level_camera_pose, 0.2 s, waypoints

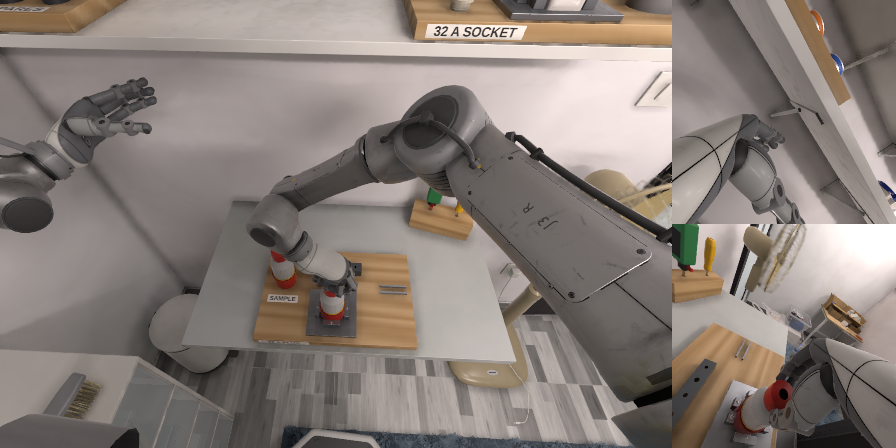R -8 636 346, 0 100 0, 96 0 -28, 37, tips 14 23 134, 26 77 136, 7 76 136, -11 44 71. L -332 275 491, 94 -10 33, 33 3 -94, 104, tips 9 10 133, 25 -112 135, 7 -113 135, -11 -113 131. Camera 815, 0 77 64, 100 0 0
R498659336500600500596500472037t500500500i500500500m500500500r500500500 L417569373594490533533503406104t500500500i500500500m500500500r500500500

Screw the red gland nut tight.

R498659336500600500596500472020t501515496i499492498m499494497r500500497
